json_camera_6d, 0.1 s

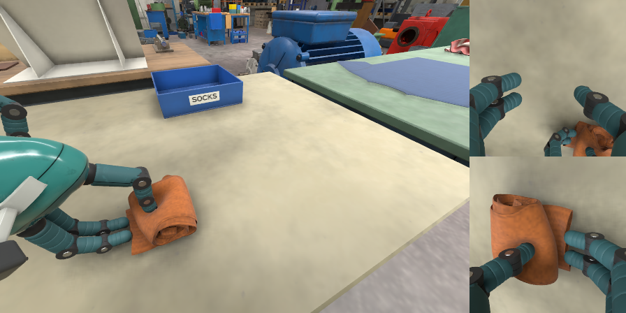R -136 81 228, 36 52 78, -76 65 -8, 30, tips 0 -22 143, 12 25 145, -12 25 145. L -310 6 205, 0 74 67, 59 -54 60, 54, tips 0 36 145, 12 -35 147, -12 -35 147. Base. Head -28 42. Camera 242, 0 -74 -67
{"right": {"position": [-0.136, 0.081, 0.228], "rotation": [0.547, 0.558, -0.623, -0.757, 0.649, -0.083], "gripper": 0.030, "thumb": [0.000, -0.022, 0.143], "index": [0.012, 0.025, 0.145], "middle": [-0.012, 0.025, 0.145]}, "left": {"position": [-0.310, 0.006, 0.205], "rotation": [-0.811, -0.392, 0.435, 0.585, -0.540, 0.605], "gripper": 0.054, "thumb": [0.000, 0.036, 0.145], "index": [0.012, -0.035, 0.147], "middle": [-0.012, -0.035, 0.147]}, "base": [0.000, 0.000, 0.000], "head": [-0.488, 0.734]}

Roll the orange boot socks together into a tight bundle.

{"right": {"position": [-0.134, 0.080, 0.229], "rotation": [0.547, 0.559, -0.623, -0.745, 0.664, -0.059], "gripper": 0.028, "thumb": [0.000, -0.016, 0.143], "index": [0.012, 0.019, 0.145], "middle": [-0.012, 0.019, 0.145]}, "left": {"position": [-0.310, 0.006, 0.205], "rotation": [-0.811, -0.392, 0.435, 0.585, -0.541, 0.604], "gripper": 0.055, "thumb": [0.000, 0.037, 0.145], "index": [0.012, -0.035, 0.147], "middle": [-0.012, -0.035, 0.147]}, "base": [0.000, 0.000, 0.000], "head": [-0.487, 0.734]}
